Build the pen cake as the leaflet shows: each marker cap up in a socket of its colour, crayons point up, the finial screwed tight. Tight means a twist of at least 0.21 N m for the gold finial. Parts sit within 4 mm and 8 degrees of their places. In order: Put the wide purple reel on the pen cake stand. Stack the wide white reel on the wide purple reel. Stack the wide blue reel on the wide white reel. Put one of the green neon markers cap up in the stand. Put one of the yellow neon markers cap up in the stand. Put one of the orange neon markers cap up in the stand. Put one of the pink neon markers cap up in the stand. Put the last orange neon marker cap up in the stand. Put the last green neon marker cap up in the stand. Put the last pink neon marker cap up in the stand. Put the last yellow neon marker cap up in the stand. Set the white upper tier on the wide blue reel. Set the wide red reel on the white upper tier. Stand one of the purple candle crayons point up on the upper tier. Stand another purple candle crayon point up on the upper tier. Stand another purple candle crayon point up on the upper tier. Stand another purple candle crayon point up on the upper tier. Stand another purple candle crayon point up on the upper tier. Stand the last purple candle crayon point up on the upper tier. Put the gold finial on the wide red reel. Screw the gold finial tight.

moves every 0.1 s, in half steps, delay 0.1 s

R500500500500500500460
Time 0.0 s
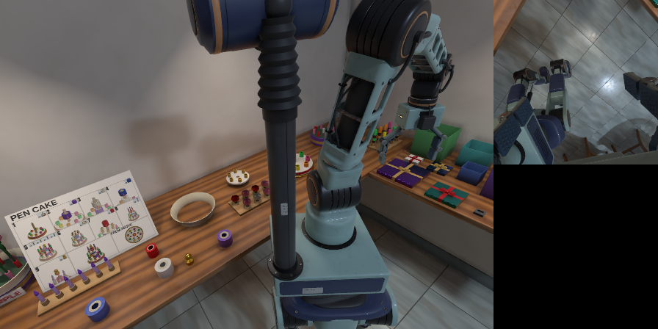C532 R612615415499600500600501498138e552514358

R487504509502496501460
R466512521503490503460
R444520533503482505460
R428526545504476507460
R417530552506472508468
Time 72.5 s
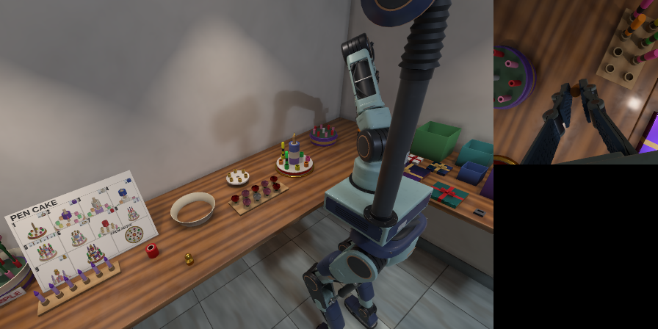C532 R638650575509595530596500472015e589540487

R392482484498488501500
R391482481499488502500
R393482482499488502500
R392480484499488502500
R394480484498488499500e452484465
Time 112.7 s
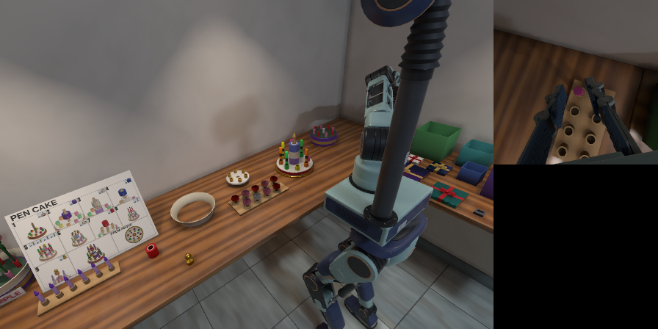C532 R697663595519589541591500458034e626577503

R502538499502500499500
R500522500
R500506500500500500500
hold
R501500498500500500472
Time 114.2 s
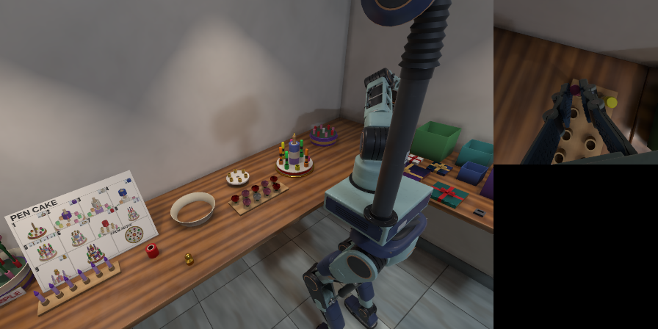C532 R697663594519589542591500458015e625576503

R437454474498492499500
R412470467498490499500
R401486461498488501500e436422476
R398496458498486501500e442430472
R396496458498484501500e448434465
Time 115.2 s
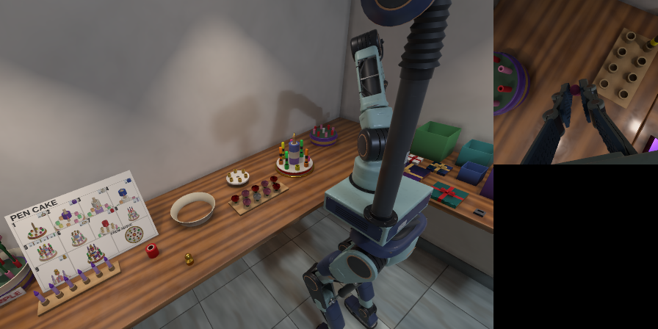C532 R646654574510589545598499480015e598538485

R398496458498486501500
R399494461498486501500
R397496462499486502500
R399496461500486500500
R402494460498486499500
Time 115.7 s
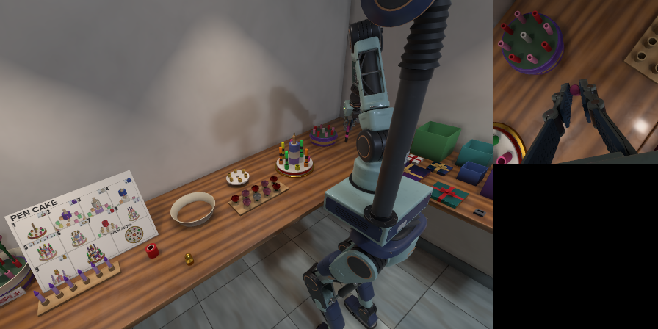C532 R618652562504589546600500493015e591528473

R397494460498486501500
R397496460499486502500
R398496458499486502500
R402494460500488500500
R399494461500488500500
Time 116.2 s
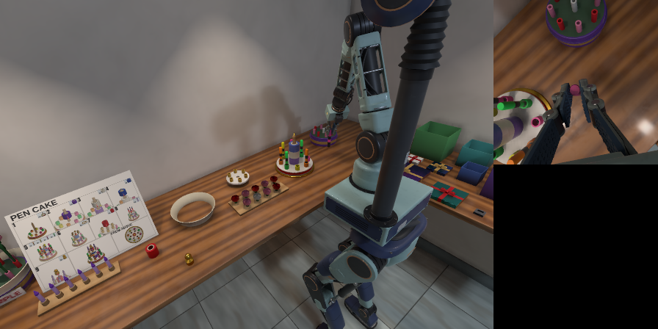C532 R590651550498589546600500506015e583522461

R399496461498486501500
R401498461498486501500
R407502463500488500500
R437516474500492500500
R466528488499494502500
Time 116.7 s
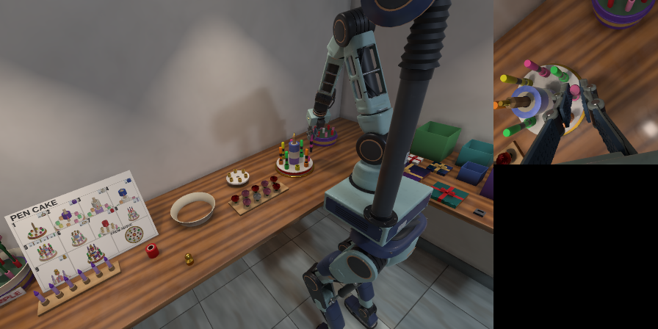C532 R565652540493589545599499517015e573521454

R489522496
hold
hold
hold
R501508502501500498500
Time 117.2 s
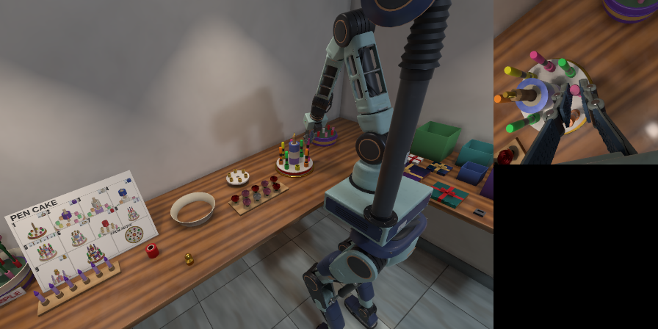C532 R563654540491589545598500518015e576521456

R501514502
R501516502
R502516501
R500520500
R500524500
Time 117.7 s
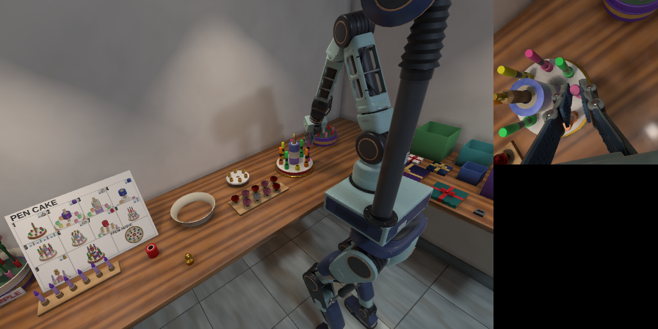C532 R564659540492589545598499518015e578523461

R500526500
R500522500
R499512502
R500504500
hold
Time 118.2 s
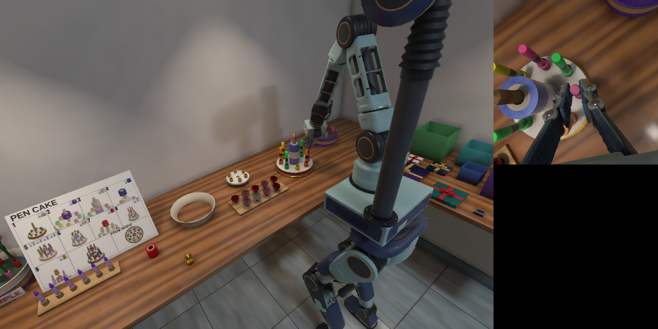C532 R564663540492589545598499518015e581525466

hold
R500504500500500500514
hold
hold
hold
hold
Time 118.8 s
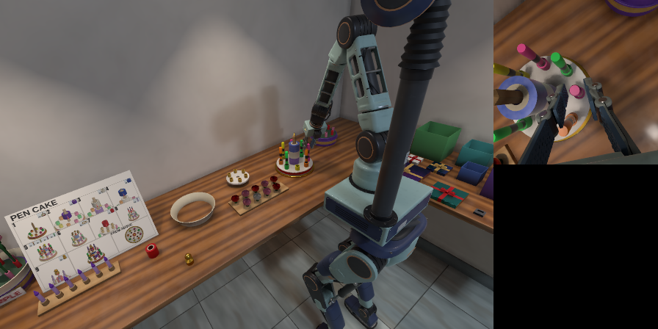C532 R564664540492589545598499518029e582525467

hold
R500474500
R502446501
R506430500500502500500
R511428504
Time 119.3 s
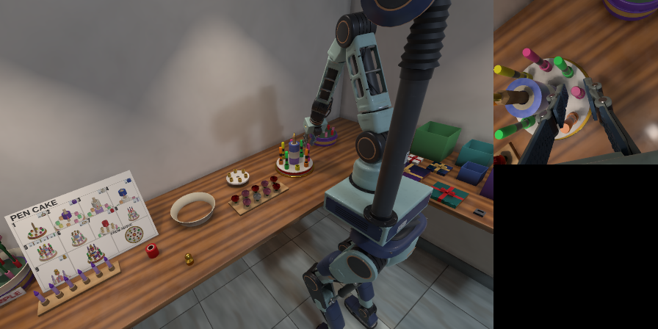C532 R564656540492589545598500518029e576521456

R525428508498504499500
R552432516496510499500
R578440524496514499505
R594464529498516499500
R605480532498518499500
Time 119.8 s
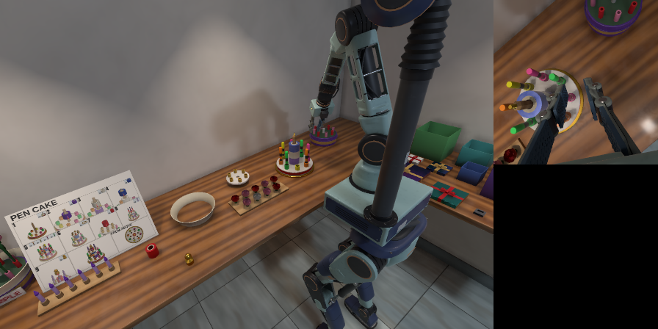C532 R577638544495590544599500511034e575518447

R606496530496518501500
R608506531496518501500
R605514532496516499500
R603516532498516499500
R606518530498518499500
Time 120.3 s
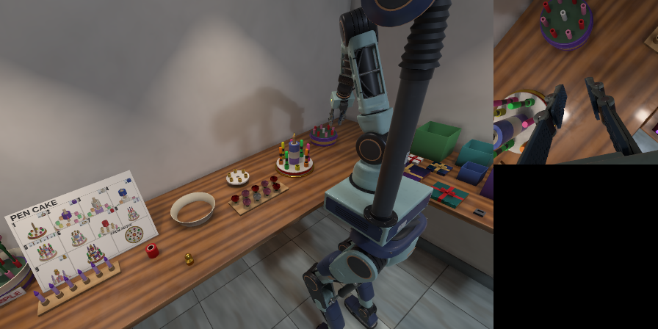C532 R603638552501591541600501496034e578521457

R602516529498516499500
R601516531498516499500
R604516530498518499500
R604516530496518501500
R604516530496518501500e531546564
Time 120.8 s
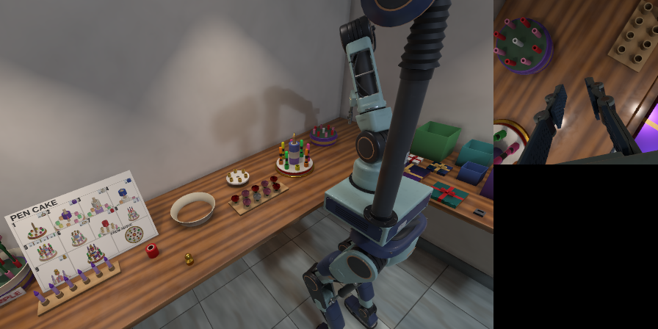C532 R635643562507593537598501479034e587531478

R605518532498516499500e534550560
R603516532498516499500
R602516529498518499500
R606516530498518499500
R605518532498516499500
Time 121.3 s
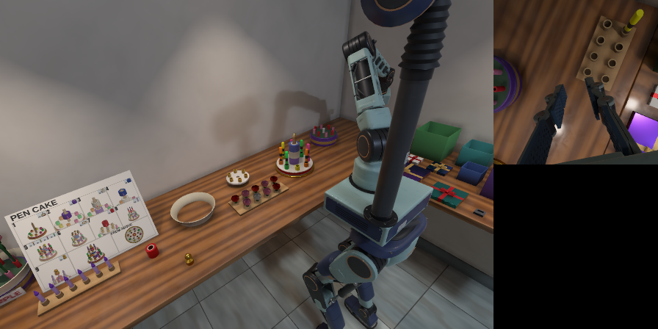C532 R663648571512594532593501463034e600547493

R605516532500516500500
R601516531500518500500
R605516532499518498500
R603518533499516498500
R591520530500514500500
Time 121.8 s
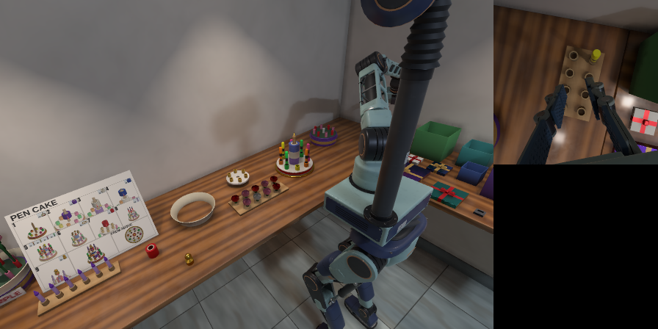C532 R692653580516595526586500449034e621569502

R567528520500510500500
R538530512502506499500
R514516508
hold
R501500502
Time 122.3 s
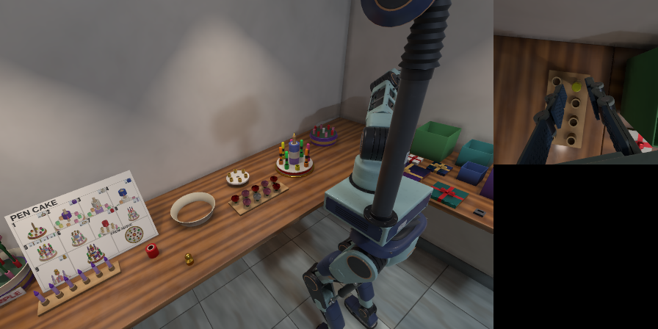C532 R704658583518595525582500443034e632582502

hold
hold
R500520500
R500540500
R500546500
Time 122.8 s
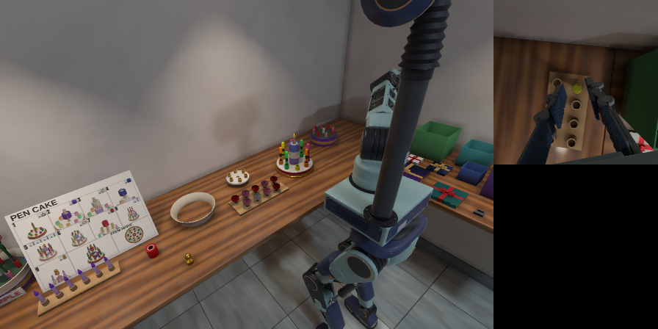C532 R704661583518595525582500443034e632584502

R499536502500502500500
R500520500
R500508500
hold
R500498500500500500472
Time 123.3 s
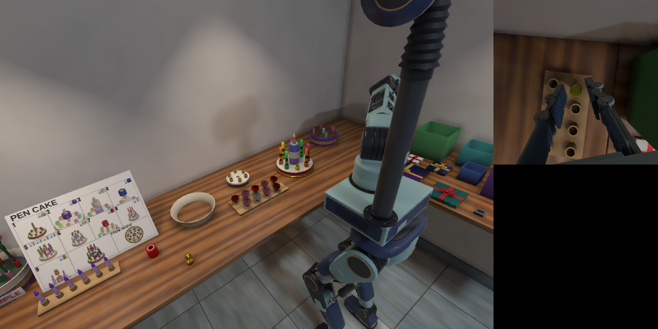C532 R704668584518595525582500442034e632586503

R500500500
hold
hold
hold
hold
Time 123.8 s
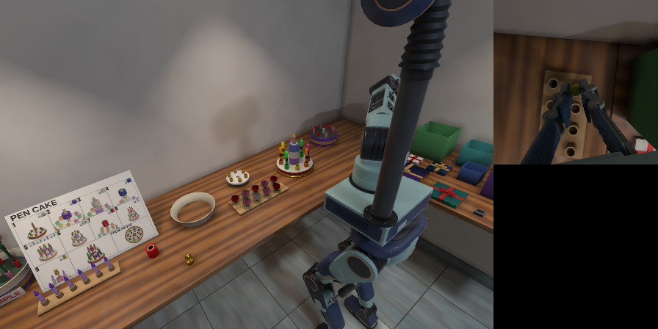C532 R704668584518595525582500442015e632586503

hold
hold
R500476500
R496452499
R470440489500496500500e457442504
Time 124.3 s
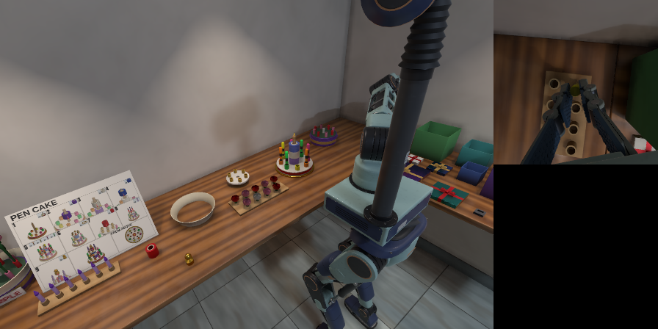C532 R704663584518595525582500442015e632583502

R441448476500490500500e423414506
R418458469498488499500
R405472463498488501500
R399482461498486501500
R398484458498484501500
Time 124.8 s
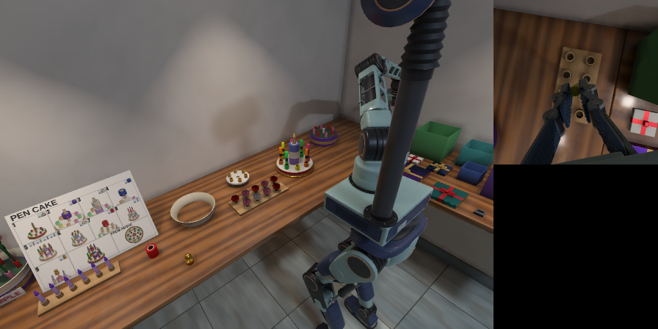C532 R682653575515595528588500452015e609558500

R400484459498486501500
R399484461498486501500
R398482463498484501500e435444459
R400482463498484501500
R401482461498486501500
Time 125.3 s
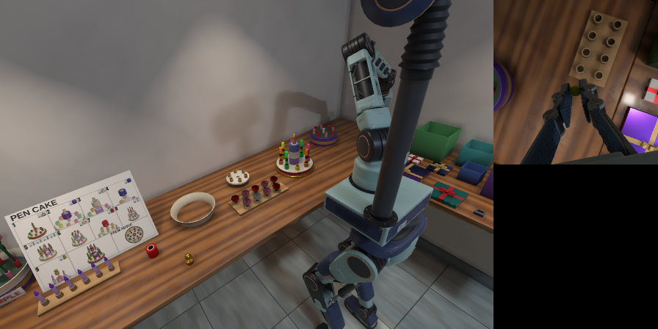C532 R655648564511595530594500465015e592540488

R399482461498486501500
R401482461498486501500
R400482463498486501500
R400482463498486499500
R402482464498486499500
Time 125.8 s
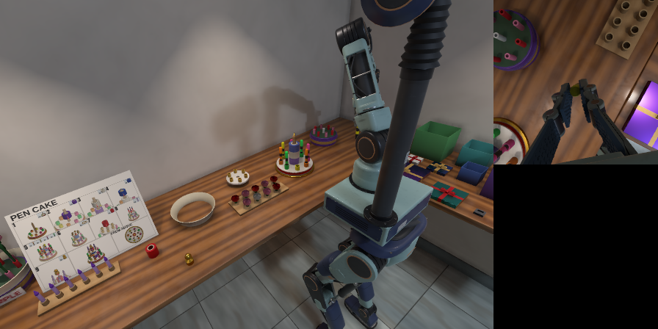C532 R627643553508595530597499477015e580528471

R400482463499484502500
R401482461499484502500e474472436
R401482461498486501500
R400484463498486501500
R402484464500486500500
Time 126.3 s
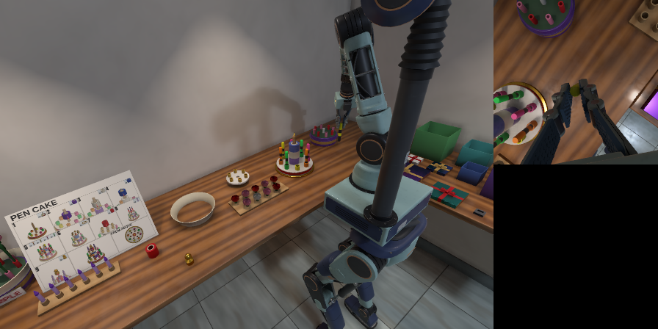C532 R600638542503595531600500491015e574520453

R403482462500486500500
R399482461499486502500
R400482463498486501500
R398482463498484501500
R401484461500484500500
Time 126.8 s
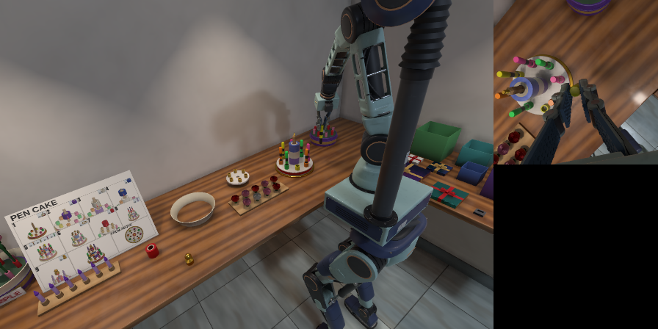C532 R572633531499595531600499505015e576515437

R403488462499486502500e504494468
R401498461499486502500
R408522466500486500500
R423550470500488500500
R455576484
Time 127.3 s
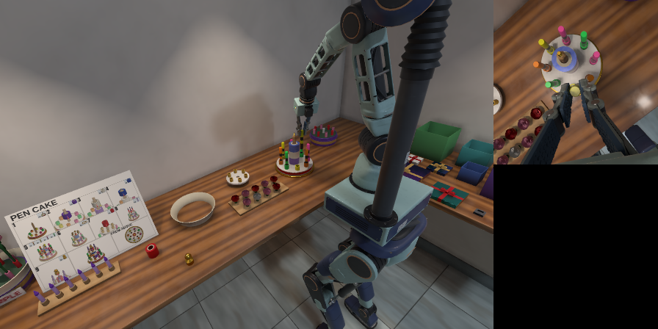C532 R547637521496595531598499518015e570516433

R487590496
R502580499
R504556499
R502530499
hold
